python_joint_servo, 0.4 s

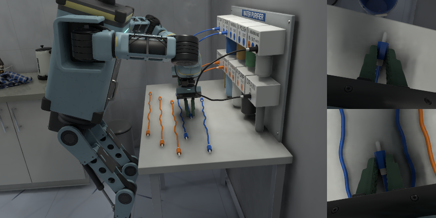R joints 104 -1 -116 87 -96 92 0, 402 -44 15, 1 -48 -88, -100 -2 0, 15. L joints 106 61 -119 113 -122 85 -27, 394 421 15, 0 47 -88, 100 1 0, 15. Torso joints 453. Base. Camera 305 -1186 529, -2 92 -39, 100 -1 -7
right.servo_j([1.816, -0.019, -2.030, 1.521, -1.680, 1.611, 0.005])
right.gripper.move(0.015)
left.servo_j([1.845, 1.064, -2.083, 1.977, -2.127, 1.482, -0.477])
left.gripper.move(0.015)
torso.move(0.453)
base.move(0.000, 0.000, 0.000)

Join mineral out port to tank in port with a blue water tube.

right.servo_j([1.875, 0.001, -1.985, 1.590, -1.636, 1.657, 0.029])
right.gripper.move(0.000)
left.servo_j([1.907, 1.109, -2.051, 2.053, -2.087, 1.559, -0.498])
left.gripper.move(0.000)
